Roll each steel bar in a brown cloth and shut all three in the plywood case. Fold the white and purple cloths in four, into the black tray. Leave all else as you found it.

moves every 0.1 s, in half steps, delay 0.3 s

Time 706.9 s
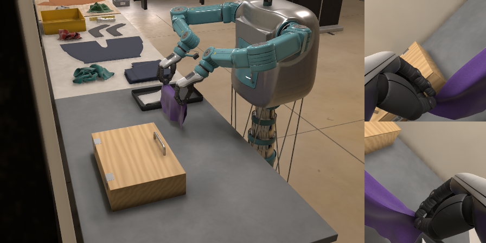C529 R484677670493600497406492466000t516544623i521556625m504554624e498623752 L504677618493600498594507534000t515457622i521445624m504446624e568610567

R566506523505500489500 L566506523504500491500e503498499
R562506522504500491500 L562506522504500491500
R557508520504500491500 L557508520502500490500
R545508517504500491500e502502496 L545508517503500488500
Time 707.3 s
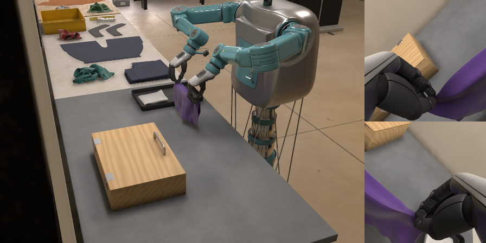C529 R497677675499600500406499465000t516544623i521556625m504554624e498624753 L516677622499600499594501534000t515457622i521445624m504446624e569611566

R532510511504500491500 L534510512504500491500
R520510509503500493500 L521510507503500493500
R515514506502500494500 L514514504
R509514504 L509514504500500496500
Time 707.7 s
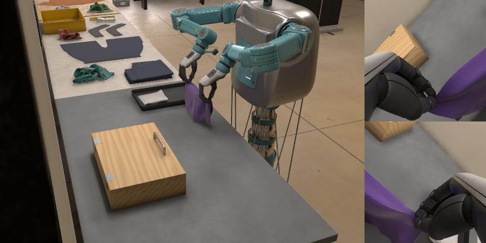C529 R509679679505600502406506465000t515544623i521556625m504554624e498626753 L528679627506600502594494534000t515457622i521445624m504446624e569611566

R507516503502500496500 L507516503
R506516502 L504516502502500496500
R502518501502500496500 L502518501
R496516498502500496500 L499516497502500496500
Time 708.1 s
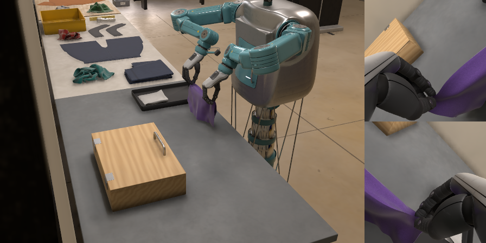C529 R512682680509600503407510466000t515544623i521556625m504554624e498627753 L532681628509599503593490534000t515457622i521445624m504446624e569612566

R492514499502500496500 L493514497502500496500
R486514496502500496500 L487514495502500496500
R483514495502500496500 L483514493502500496500
R479514493502500496500 L480514491502500494500
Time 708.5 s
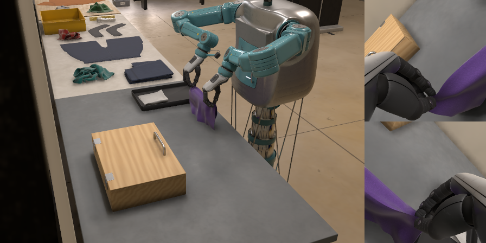C529 R513685680512599504407513466000t515544623i521556625m504554624e499629753 L532685628512599504593487534000t515457622i521445624m504446624e569615566

R477514493502500496500 L478514491502500494500
R475514492502500496500 L478514491502500496500
R475514492502500496500 L477514493502500496500
R475514492502500496500 L475516492502500496500
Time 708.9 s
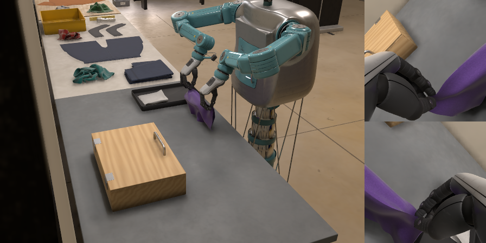C529 R509689679515599506407516466000t515544623i521556625m504554624e499630754 L528688627516599506593483534000t515457622i521445624m504446624e569616566

R473514491502500494500e497496497 L473516491502500496500e491498505
R472516490e498496495 L470516488502500496500
R472514490500500496500 L470514488502500496500
R481510494 L483508493
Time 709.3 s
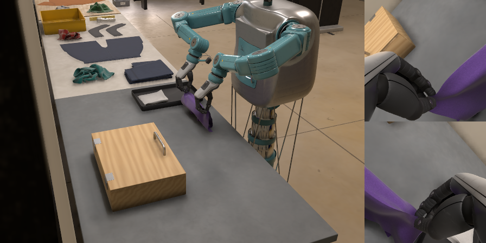C529 R505691678518598507408519466000t515544623i521556625m504554624e499630753 L524691625518598507592480534000t515457622i521445624m504446624e568617567

R493504497500500500500 L494502498
R500500500
hold
hold
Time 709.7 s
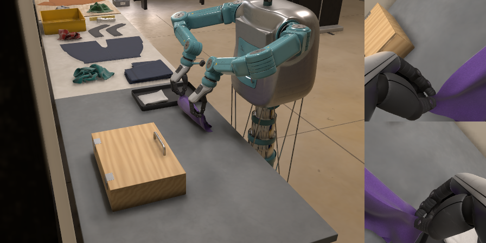C529 R500694676521597508409523466000t515544623i521556625m504554624e499630752 L519694623521597508591478534000t515457622i521445624m504446624e567617568

hold
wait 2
R490500498501500498500 L491502496499500497500
R481502494 L482504492
R475506492501500498500 L475506492501500498500
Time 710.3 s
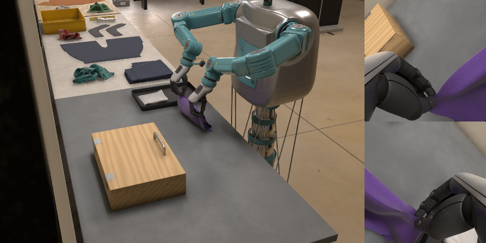C529 R500694676521598508408522466000t515544623i521556625m504554624e499630752 L519694623521598508592478534000t515457622i521445624m504446624e567617568

R478508491501500498500 L477508493501500498500
R477508493501500498500 L478508491501500498500
R477508493501500498500 L478508491501500498500
R477510493501500498500 L478508491501500498500
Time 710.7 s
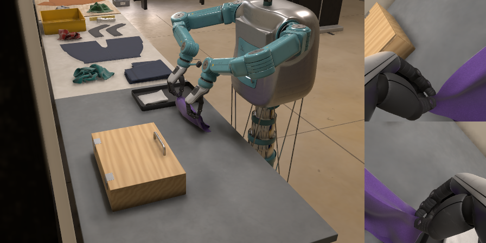C529 R495695674522597508409524466000t515544623i521556625m504554624e499630751 L515695622523597508591476534000t515457622i521445624m504446624e565617569

R479510493501500498500 L480510491501500498500
R479512493502500496500 L479512493501500498500
R479514493 L477514493502500496500
R477516493502500496500 L478516491502500496500
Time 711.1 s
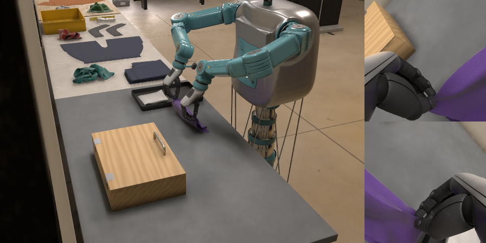C529 R491697673524597509409525467000t515544623i521556625m504554624e499631750 L511697620524597509591474534000t515457622i521445624m504446624e565618570

R477518493502500496500 L480518491502500496500
R479520493502500496500 L480518491502500496500
R481520494502500496500 L480520491502500496500
R481520494502500496500 L482520492502500496500
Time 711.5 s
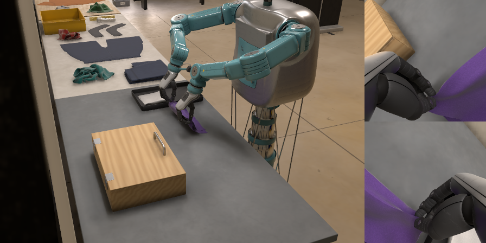C529 R486701671527596510410529467000t515544623i521556625m504554624e499632746 L505700618527596510590471533000t515457622i521445624m504446624e562620572

R482518492502500496500e499502482 L481520494502500496500
R482518492502500496500e498500484 L482520492502500496500e488506514
R483518495502500496500 L485520494502500496500
R484518496 L485518494
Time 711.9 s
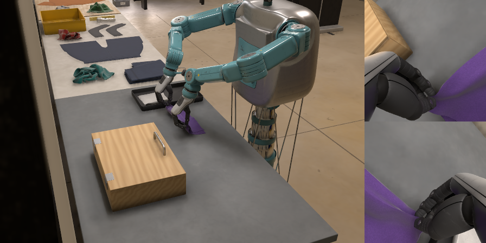C529 R483704670530595511411532467000t515544623i521556625m504554624e499634744 L502704617530595511589468533000t515457622i521445624m504446624e561622574

R484518496501500498500 L485518494501500498500
R484518496502500496500 L485518494502500496500
R486518496 L487518495502500496500
R486518496501500498500 L487518495500500496500
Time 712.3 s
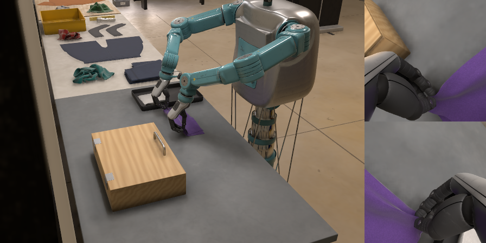C529 R479708668532594512412534468000t515544623i521556625m504554624e499635741 L499708616532594512588466533000t515457622i521445624m504446624e558624576

R489518495501500498500 L489516495
R493512497 L493510497
hold
hold
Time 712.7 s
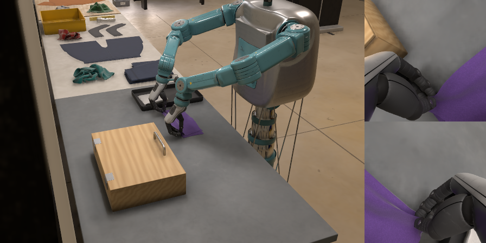C529 R476712667534593513413537468000t515544623i521556625m504554624e500637738 L496712615535593513587463532000t515457622i521445624m504446624e556627579

hold
Rt501511496i499491497 Lt502489496i499509497
Rt501504499i499495499m501500500 Lt501496499i499504499m501500500
R497498501t500493501i500503500m500505501 L498498499t500507501i500497500m500495501
R496498500t500489501i500505500m500507501 L496498498t500510502i500494501m500493502
R496498498t500489501i500505500m500507501 L496498498t500512502i500493501m500492501
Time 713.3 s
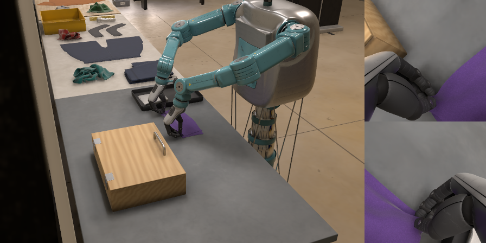C529 R476713667534593513413537468000t515544623i521556625m504554624e500637736 L495713615535593513587463532000t515457622i521445624m504446624e556628580

R497498497t500490501i500506501m500506501 L496498498t500509501i500493501m500494501
R495498496m500504500 L494498498m500496500
R493498497t500496500i500504500m500503500 L492498499t500503500i500497500m500497500
R491498496t500497500i500504500m500503500 L490498498t500503500i500497500m500497500
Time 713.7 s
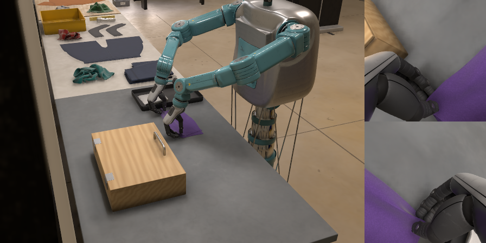C529 R475713667534593513413537468011t515534624i521560625m504561625e500637736 L495713614535593513587463533012t515466624i521440625m504439625e556628580

R487496495499500502500 L488498497499500502500
R487496495t500497500i500503500m500503500 L487498495t500503500i500497500m500497500
R486496496499500502500 L487498495
R491492496498500506500t500497500i500503500m500503500 L489492495500500504500t500503500i500497500m500497500
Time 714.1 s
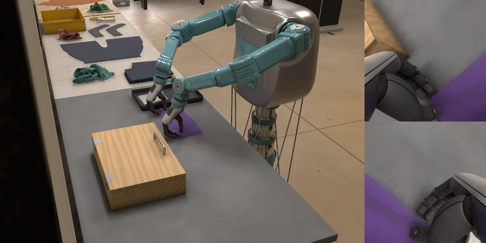C529 R474712666535593513413537468022t515528624i521565625m504565625e500637735 L493712614535593513587463532022t515472624i521435626m504434625e555628581

R493484497495500511500 L493484497497500512500
R496474498495500513500t500496500i500503500m500503500 L496472498494500515500t500504500i500497500m500497500
R497462501494500515500 L498462499494500515500e510470482
R498466499495500511500m500502500 L498466499497500512500i500498500
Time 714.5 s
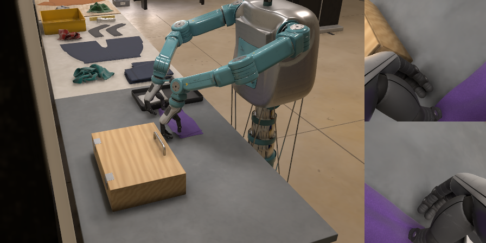C529 R471711665532594512412535468028t515525624i521569625m504568625e500637734 L490711613533593512588464533028t515475624i521432626m504431626e555628582

R500484500498500506500 L500484500498500506500
hold
L500500500500500500500
hold
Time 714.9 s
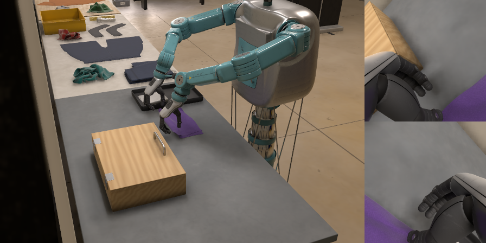C529 R470705665523597508409525466035t515522624i521571625m504571626e499634739 L489705612523597509591475534035t515478624i521429626m504428626e557623578

R502498501499500502500 L502498501499502502500
R517490505497492507500 L508490506500508506500
R536480508493484512500e497486538 L515480511500516511500
R546474510491480516500 L521474513498520514500
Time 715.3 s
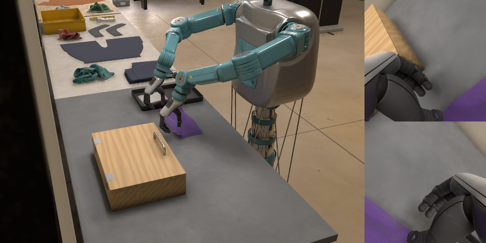C529 R470704665523597508409524466035t515522624i521572625m504572626e499634739 L489704612523597508591476534035t515478624i521428626m504428626e557623578

R547474513491480516500 L521474513497522516500
R547476513491480516500 L521476511498520514500
R545478512491480516500 L521476511496520514500
R546478510491480516500 L521476513496520514500
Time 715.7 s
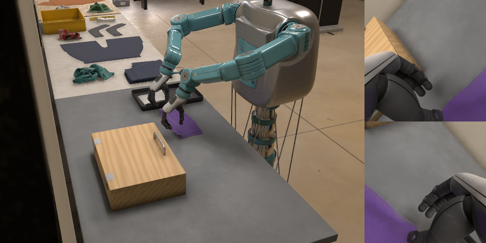C529 R476701666514599505411515457035t515522624i521572625m504572626e498632746 L492701614516599505595483525035t515478624i521428626m504428626e560621574

R546476510490478513500 L521476513498520514500
R545476512490478513500 L521476511498520514500
R543478511492480514500e508494534 L520478510499520513500
R527486507494488508500 L512486507499514508500
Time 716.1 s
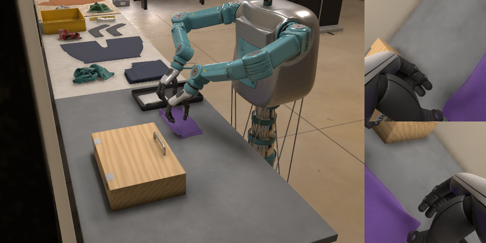C529 R485696669501600500417500444035t515522624i521572625m504572626e500631755 L496695617506600501599494510035t515478624i521428626m504428626e565619569

hold
R500500500500500500500
hold
hold
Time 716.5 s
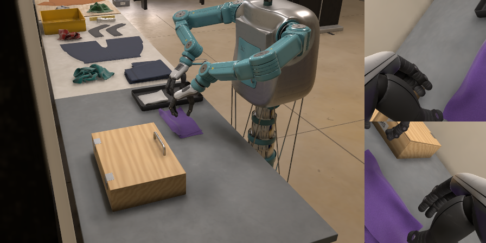C529 R493691671492599493426489433035t515522624i521572625m504572626e501631762 L500691619496600500600504496035t515478624i521428626m504428626e570618565

R496502505505486498500t500499500i500502500m500501500
R491502511511474494500t500498500i500503500m500502500
R488502514512470492500t500497500m500503500
R489502515512468492500
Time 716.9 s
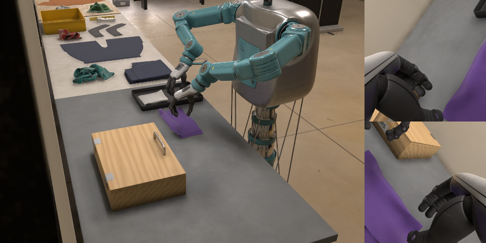C529 R493691671492599493426489433035t515522624i521572625m504572626e501631762 L499691619496600500600504496035t515478624i521428626m504428626e570618565

R488502514511468494500t500497500i500502500m500503500
R488502514511468494500i500502500
R488504514510468491500t500497500i500503500m500503500
R488506512512468492500e493466491
